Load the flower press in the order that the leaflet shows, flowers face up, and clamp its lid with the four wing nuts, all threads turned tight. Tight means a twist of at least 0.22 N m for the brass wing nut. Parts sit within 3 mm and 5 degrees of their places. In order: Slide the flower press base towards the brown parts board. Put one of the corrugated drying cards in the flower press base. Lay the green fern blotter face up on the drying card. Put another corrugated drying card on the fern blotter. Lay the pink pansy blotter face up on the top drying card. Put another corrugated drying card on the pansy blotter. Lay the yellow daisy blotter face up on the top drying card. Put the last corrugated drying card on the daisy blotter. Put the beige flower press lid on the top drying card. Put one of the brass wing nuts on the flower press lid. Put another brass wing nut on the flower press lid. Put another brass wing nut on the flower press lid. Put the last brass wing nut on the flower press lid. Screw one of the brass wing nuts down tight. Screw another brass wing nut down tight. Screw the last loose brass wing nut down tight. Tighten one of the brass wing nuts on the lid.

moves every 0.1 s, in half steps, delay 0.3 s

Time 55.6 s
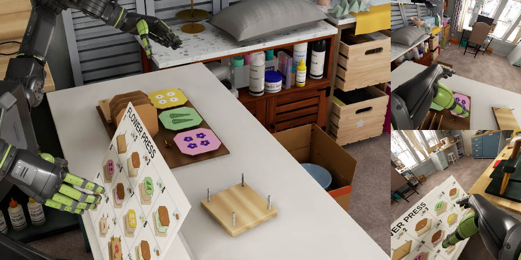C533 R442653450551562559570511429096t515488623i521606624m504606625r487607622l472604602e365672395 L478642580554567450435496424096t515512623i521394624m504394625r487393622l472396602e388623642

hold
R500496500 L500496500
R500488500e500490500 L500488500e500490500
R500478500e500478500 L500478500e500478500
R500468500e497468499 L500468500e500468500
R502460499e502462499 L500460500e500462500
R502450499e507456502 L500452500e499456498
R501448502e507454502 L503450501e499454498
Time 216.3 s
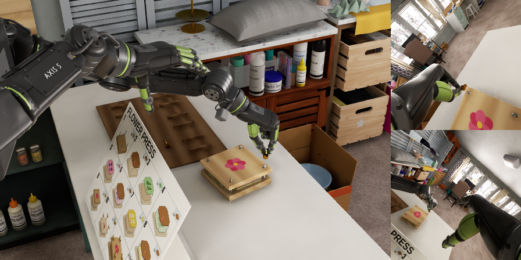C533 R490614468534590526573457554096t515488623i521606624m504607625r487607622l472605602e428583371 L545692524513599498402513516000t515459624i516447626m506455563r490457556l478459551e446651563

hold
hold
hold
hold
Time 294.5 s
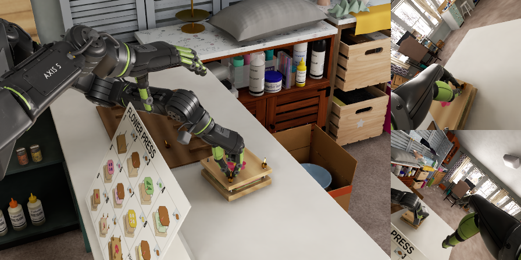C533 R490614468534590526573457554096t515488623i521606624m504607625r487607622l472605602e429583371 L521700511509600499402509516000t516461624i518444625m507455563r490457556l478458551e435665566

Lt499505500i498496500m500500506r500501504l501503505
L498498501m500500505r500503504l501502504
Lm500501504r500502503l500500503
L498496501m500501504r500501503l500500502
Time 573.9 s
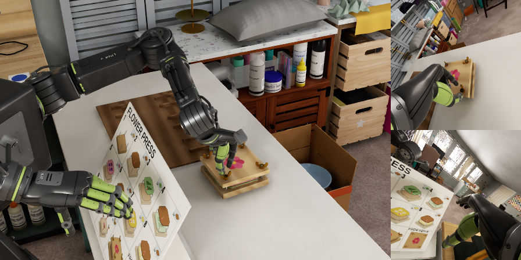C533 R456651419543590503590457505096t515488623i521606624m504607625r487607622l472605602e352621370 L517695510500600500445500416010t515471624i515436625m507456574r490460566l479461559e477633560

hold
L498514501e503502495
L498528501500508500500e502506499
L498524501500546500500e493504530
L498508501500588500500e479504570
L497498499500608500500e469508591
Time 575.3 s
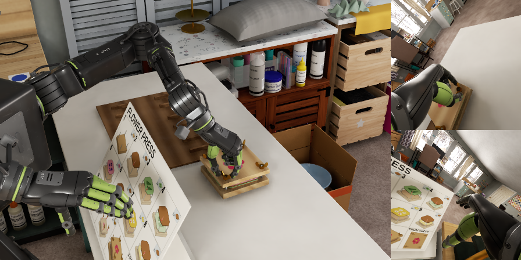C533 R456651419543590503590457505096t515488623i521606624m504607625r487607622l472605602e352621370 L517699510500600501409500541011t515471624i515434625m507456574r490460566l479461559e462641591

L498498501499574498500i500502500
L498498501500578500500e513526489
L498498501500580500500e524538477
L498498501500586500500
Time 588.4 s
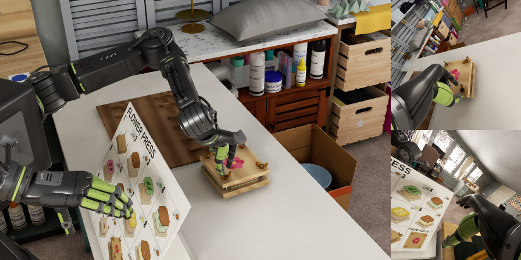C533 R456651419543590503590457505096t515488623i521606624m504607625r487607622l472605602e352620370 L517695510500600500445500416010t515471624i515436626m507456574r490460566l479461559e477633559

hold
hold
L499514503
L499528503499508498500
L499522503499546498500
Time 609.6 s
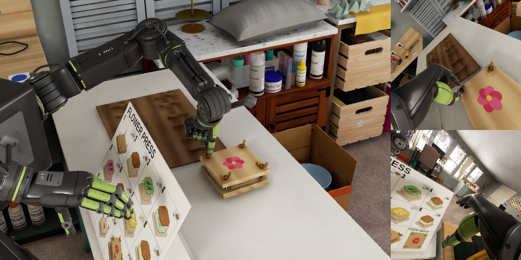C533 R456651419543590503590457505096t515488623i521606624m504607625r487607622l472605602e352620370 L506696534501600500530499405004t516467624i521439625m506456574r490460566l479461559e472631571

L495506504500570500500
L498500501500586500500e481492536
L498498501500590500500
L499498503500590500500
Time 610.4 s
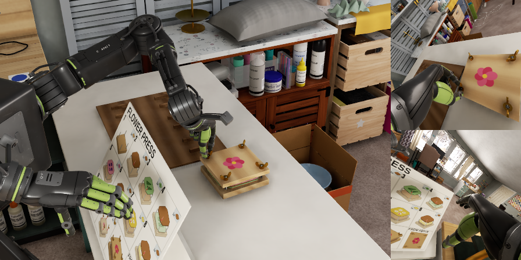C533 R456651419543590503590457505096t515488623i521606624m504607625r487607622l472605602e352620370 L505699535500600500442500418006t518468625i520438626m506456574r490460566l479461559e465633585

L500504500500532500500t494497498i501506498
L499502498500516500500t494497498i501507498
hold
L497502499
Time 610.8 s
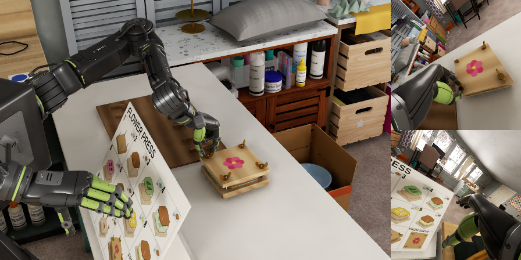C533 R456651419543590503590457505096t515488623i521606624m504607625r487607622l472605602e352620370 L506699536500600501417500444005t517467625i522438626m506456574r490460566l479461559e459639594

hold
hold
L497502499498520501500e487522517
L499504498498540501500
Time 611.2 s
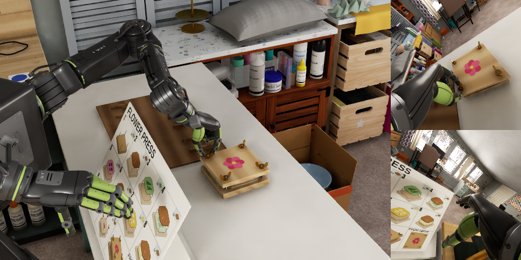C533 R456651419543590503590457505096t515488623i521606624m504607625r487607622l472605602e352620370 L506699536500600501414501448004t515467624i522439625m506456574r490460566l479461559e459640595

L497504499498548501500
L497504499501550502500
L497506497501550502500
L497506497499550503500
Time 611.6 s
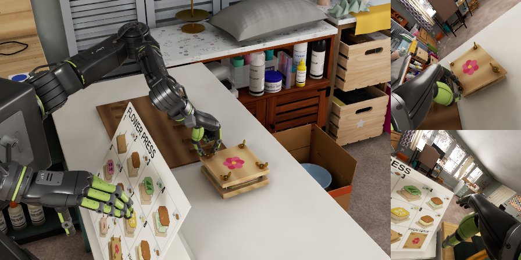C533 R456651419543590503590457505096t515488623i521606624m504607625r487607622l472605602e352620370 L506699536501600500405501469004t515467624i522440625m506456574r490460566l479461559e454645600

L497506497498550501500t496499500i498499500
L497506497498546501500t496499501i497499500
L497506497501530502500t496498501
Lt495497501i499502500
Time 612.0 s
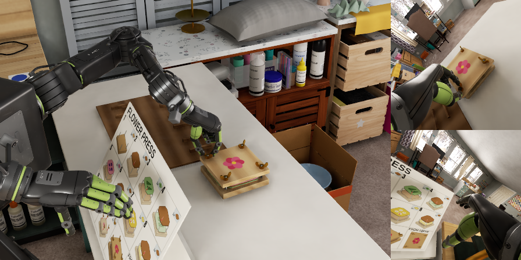C533 R456651419543590503590457505096t515488623i521606624m504607625r487607622l472605602e352620370 L506699536501600500400501501005t515468624i522439625m506456574r490460566l479461559e446650607

L499506498499502503500t495496500i501504500
Lt495495499i503506500
hold
hold
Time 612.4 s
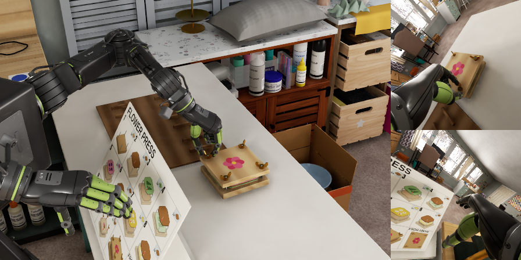C533 R456651419543590503590457505096t515488623i521606624m504607625r487607622l472605602e352620370 L506699536501600501402501519006t516468626i518437626m506456574r490460566l479461559e444652608

hold
hold
hold
L497508497501516502500
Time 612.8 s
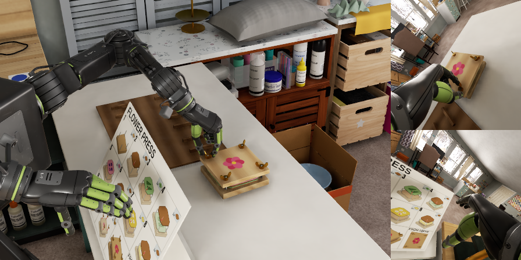C533 R456651419543590503590457505096t515488623i521606624m504607625r487607622l472605602e352620370 L507699536501600500402501518006t516468626i521438627m506456574r490460566l479461559e444652608

L497508497501534502500
L497510497499540503500
L499510496499540503500
L499510496501540504500t495498496i500499499
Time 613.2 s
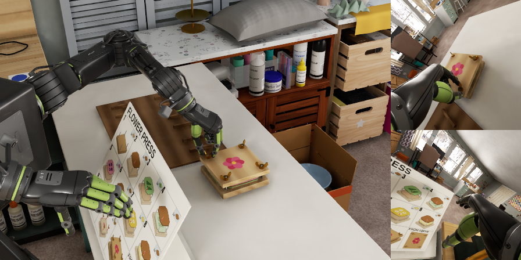C533 R456651419543590503590457505096t515488623i521606624m504607625r487607622l472605602e352620370 L507699536502600500405501530006t516468626i521438627m506456574r490460566l479461559e442653609

L497512497501540504500t494501496i501496499
L497510497499542503500t492502496i501496500
L499508496499538503500t492498496i502501499
L500502500500524500500t493495499i502509498
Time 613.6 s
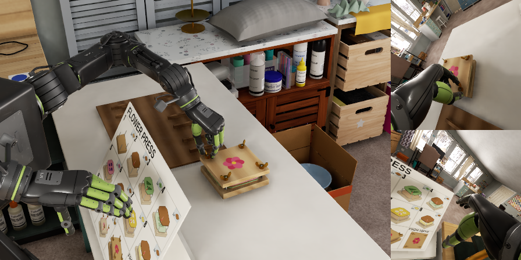C533 R456651419543590503590457505096t515488623i521606624m504607625r487607622l472605602e352620370 L507700535501600500419501559009t516469623i520434626m506456574r490460566l479461559e440654610

Lt495495499i500511497
Li500509498
hold
Lt499496499
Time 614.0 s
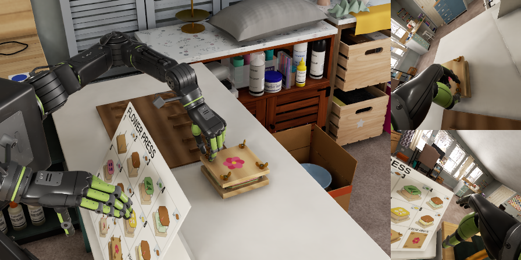C533 R456651419543590503590457505096t515488623i521606624m504607625r487607622l472605602e352620370 L506701535501600500429501571006t509469622i523437625m506456574r490460566l479461559e440654611

hold
L500498500501492502500t507500502i496503499
L500490500501466502500t508491499i494508497m500500497r500500498l500500498
L497482499501442502500t507484495i496515493r500500497
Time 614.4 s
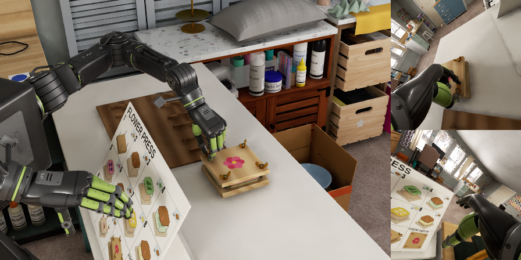C533 R456651419543590503590457505096t515488623i521606624m504607625r487607622l472605602e352620370 L506701535501600500429500570006t508468622i523438625m506456574r490460566l479461559e440654611

L497480497500432500500t501490497i498508497m500500497l501500497
L497480497500436500500t500510503i498491502m500500502r500500502l500500502
L494478496500452500500i497488504r500500502l500500502
L494478494502466499500t500511503i498491503r500500502
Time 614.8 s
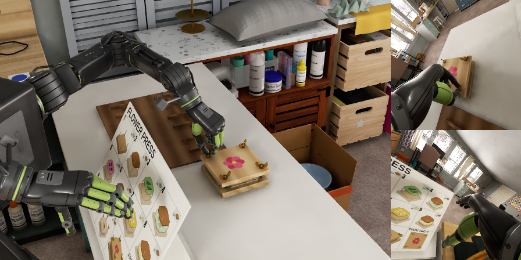C533 R456651419543590503590457505096t515488623i521606624m504607625r487607622l472605602e352620370 L507698535500600500409500540000t516458620i517446622m507456571r490460563l479461557e442653610

L496488495502478499500r500500501
L499496498500486500500
L499500498500490500500
L497500499500490500500
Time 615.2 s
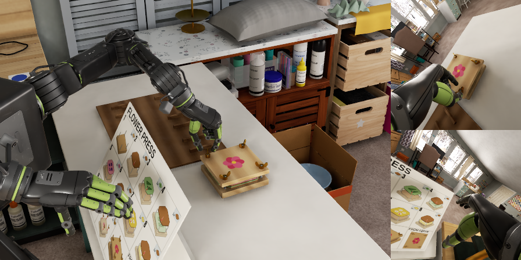C533 R456651419543590503590457505096t515488623i521606624m504607625r487607622l472605602e352620370 L506695535500600500401500512010t515471624i515435626m507456574r490460566l479461559e446650607

hold
hold
hold
hold
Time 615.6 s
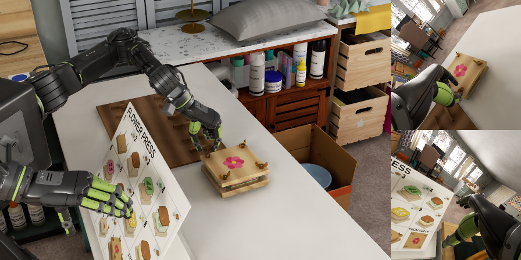C533 R456651419543590503590457505096t515488623i521606624m504607625r487607622l472605602e352620370 L506695534500600500400500507010t515471624i515435626m507456574r490460566l479461559e447650606

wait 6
Lt500496500i503504499
hold
Li503503500
Li503501500
hold
Li502500500
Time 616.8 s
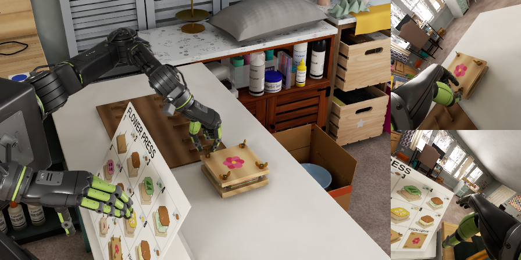C533 R456651419543590503590457505096t515488623i521606624m504607625r487607622l472605602e352620370 L506695534500600500400500507005t515468624i518439625m507456574r490460566l479461559e447650606

hold
hold
hold
L504500507500532500500
L507504515500558500500
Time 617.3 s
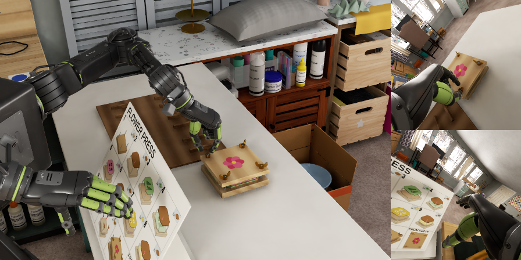C533 R456651419543590503590457505096t515488623i521606624m504607625r487607622l472605602e352620370 L506695534500600500400500507005t515467624i521439625m507456574r490460566l479461559e447650606

L505510515500544500500
L502518506500524500500
L499516498500540500500
L499508498500568500500
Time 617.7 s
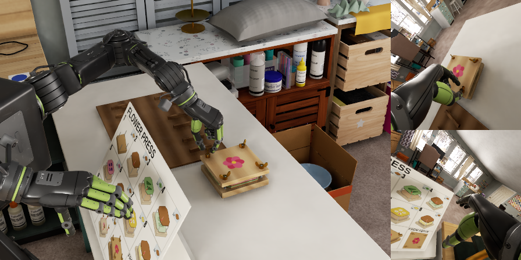C533 R456651419543590503590457505096t515488623i521606624m504607625r487607622l472605602e352620370 L507697537500600500406500533005t515467624i521439625m507456574r490460566l479461559e442653610

L500500500497576499500
L502498499497570499500
L502498499499554498500
L499502498499534498500i500501500
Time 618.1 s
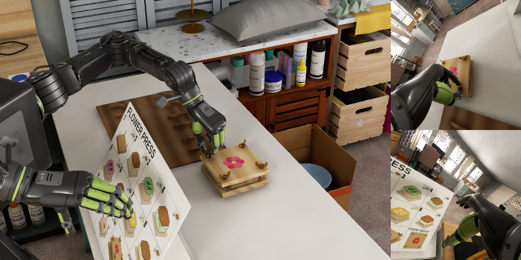C533 R456651419543590503590457505096t515488623i521606624m504607625r487607622l472605602e352620370 L507699536499600500428499569005t515467624i521439625m507456574r490460566l479461559e440654611

L499502498500516500500t498498500i500502500
L498502501500506500500t496496500i500503500
L498502501t495495500i500504500
Lt495494499i501505499
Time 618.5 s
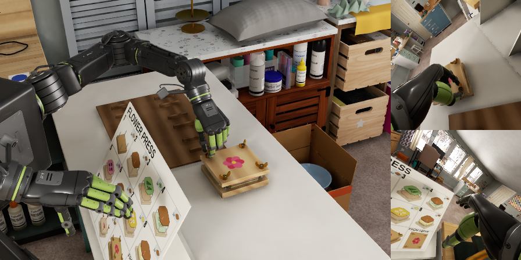C533 R456651419543590503590457505096t515488623i521606624m504607625r487607622l472605602e352620370 L507699536500600499449500586007t518469625i521438626m507456574r490460566l479461559e442653610

Lt494494498i501506498
L499504498503502501500
L497506499503512501500
L497508499502522499500t494498499i500501500
L497508499500526500500t493498498i499501499
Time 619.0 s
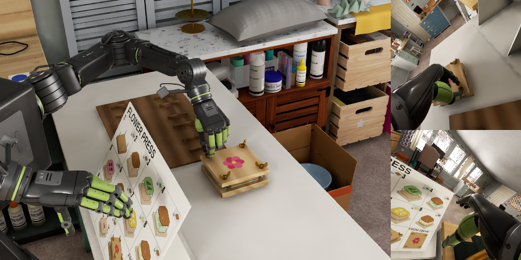C533 R456651419543590503590457505096t515488623i521606624m504607625r487607622l472605602e352620370 L507699536500600499450501587005t518468625i521439626m507456574r490460566l479461559e442653610

L497506499501524502500t491496497i499502498
Lt489494497
L498506501502506499500t488493497i502505498
Lt486492497i502507499
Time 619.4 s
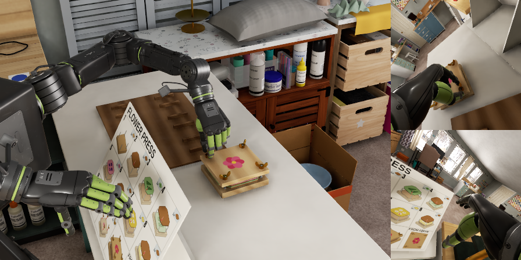C533 R456651419543590503590457505096t515488623i521606624m504607625r487607622l472605602e352620370 L507699536500600499464501593007t519469624i520437625m507456574r490460566l479461559e444652608

hold
hold
hold
hold
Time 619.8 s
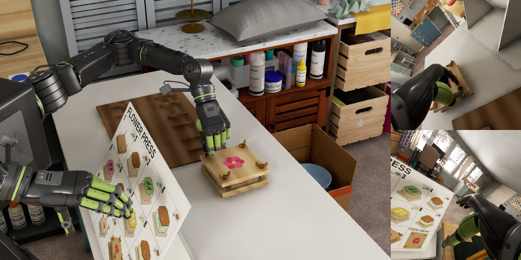C533 R456651419543590503590457505096t515488623i521606624m504607625r487607622l472605602e352620370 L507700536500600500466501594006t517468624i520438625m507456574r490460566l479461559e444652608

hold
hold
hold
hold
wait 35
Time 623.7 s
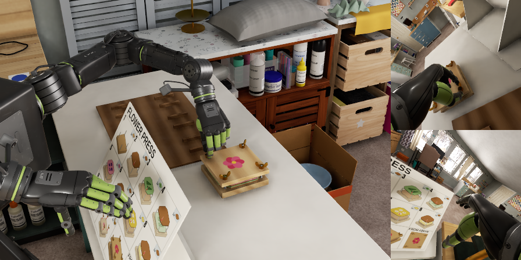C533 R456651419543590503590457505096t515488623i521606624m504607625r487607622l472605602e352620370 L507700536500600499466501594006t517468624i521438625m507456574r490460566l479461559e444652608

L499500498501472502500t495499500i500501500
L499494498501442502500t501500500i500501500
L498488501502432499500t501500500i500499500
L497482499502436499500
L497478497500450500500t500501500i499499500
L496476495500464500500t499502500i497498500
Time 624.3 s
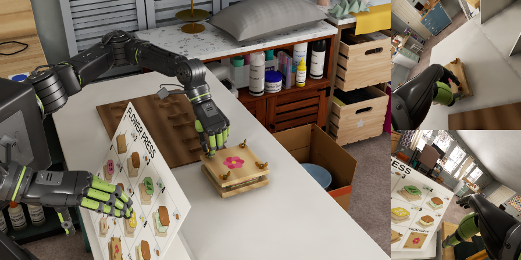C533 R456651419543590503590457505096t515488623i521606624m504607625r487607622l472605602e352620370 L507699536500600500437500577006t517468624i521439625m507456574r490460566l479461559e441653610

L504480492500474500500i496498500
L514482491500474500500t498502500
L531482485502458499500i498499500
L546482480502438499500
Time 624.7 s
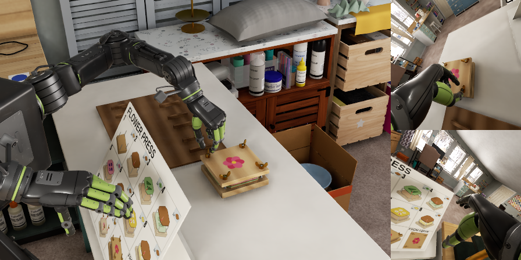C533 R456651419543590503590457505096t515488623i521606624m504607625r487607622l472605602e352620370 L507695536500600500416500555009t516470624i518436625m507456574r490460566l479461559e441653610

L559486474502422499500i499499500e575458441
L564492472502412499500
L568492471502408499500i499500500
L568498469502408499500
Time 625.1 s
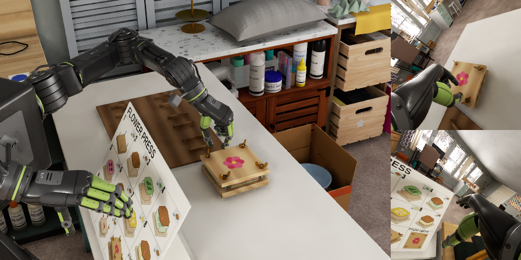C533 R456651419543590503590457505096t515488623i521606624m504607625r487607622l472605602e352620370 L516692532499600500401499515010t515471624i516436625m507456574r490460566l479461559e452648602

L568498471501408497500
L565500474501410497500e565478374
L556504477502420499500
L544510481501436497500
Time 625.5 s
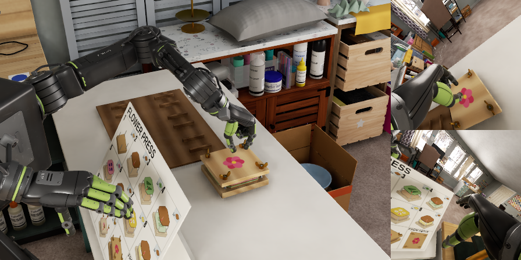C533 R456651419543590503590457505096t515488623i521606624m504607625r487607622l472605602e352620370 L531691525500600500414499449010t515471624i515435625m507456574r490460566l479461559e470640580

L525516487501460497500
L511514496502480499500
L504508501
L500502500499498498500
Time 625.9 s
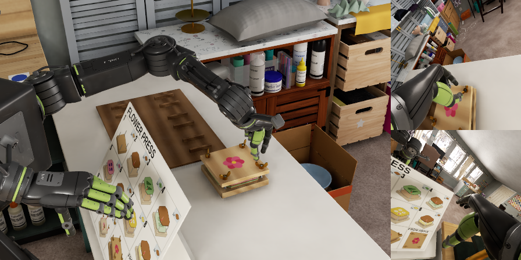C533 R456651419543590503590457505096t515488623i521606624m504607625r487607622l472605602e352620370 L541695521499600500448500415010t515471624i515435625m507456574r490460566l479461559e478640559

L498498501
hold
hold
hold
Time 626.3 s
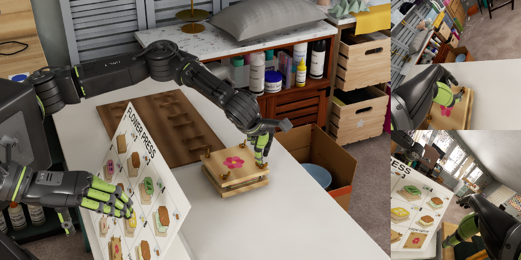C533 R456651419543590503590457505096t515488623i521606624m504607625r487607622l472605602e352620370 L542695521500600500449500414010t515471624i515435625m507456574r490460566l479461559e479641558

hold
hold
L498496501
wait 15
Lt500496500i503504500
hold
Li503503500
Li503501500
Li503500500
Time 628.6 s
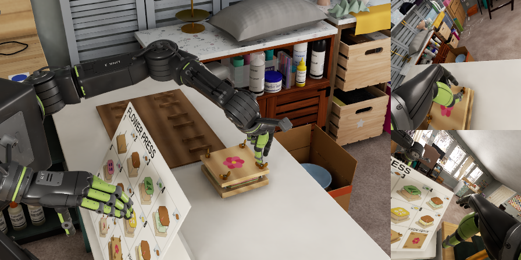C533 R456651419543590503590457505096t515488623i521606624m504607625r487607622l472605602e352620370 L542695521500600500449500414007t515470624i517437625m507456574r490460566l479461559e479641558

hold
hold
hold
hold
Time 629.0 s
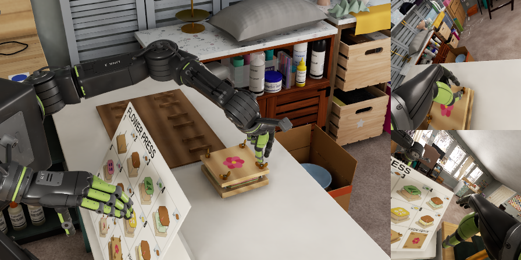C533 R456651419543590503590457505096t515488623i521606624m504607625r487607622l472605602e352620370 L542695521500600500449500414005t515467624i521439625m507456574r490460566l479461559e479641558

L494512502
L490524501500506500500
L492520503501536502500
L496508501501568502500
L498500501498578501500e477496569
L498498501498570501500
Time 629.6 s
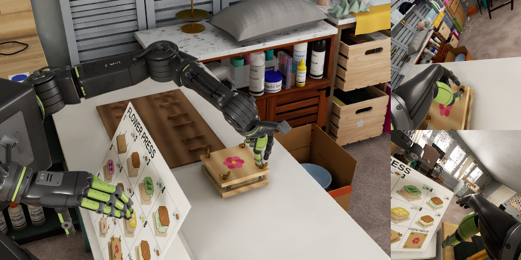C533 R456651419543590503590457505096t515488623i521606624m504607625r487607622l472605602e352620370 L541699521500600500445500416005t515467624i521439625m507456574r490460566l479461559e478642561

L498500501500550500500
L499502498499530498500i500502500
L499502498499514498500t498498500
Li500505499
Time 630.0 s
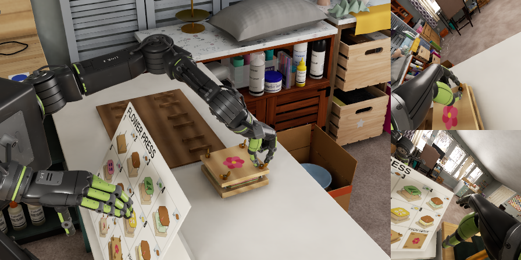C533 R456651419543590503590457505096t515488623i521606624m504607625r487607622l472605602e352620370 L541699521500600501409500458006t517468624i521438626m507456574r490460566l479461559e474642574

Lt497496500i500506498
Lt497495500i501506498
Lt496494499i501507497
L497502499499504503500
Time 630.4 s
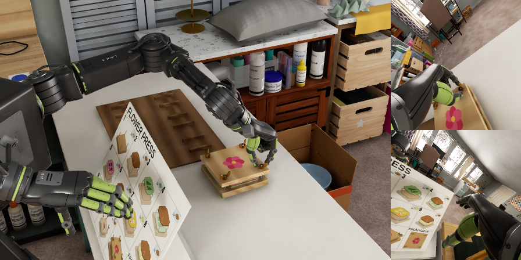C533 R456651419543590503590457505096t515488623i521606624m504607625r487607622l472605602e352620370 L541699521501600500407501464006t517469625i521438626m507456574r490460566l479461559e473643576

L497506497499514503500
L497506497500522500500
L497506497500526500500t495498498i500501501
L497506497500522500500t494498497i500503501
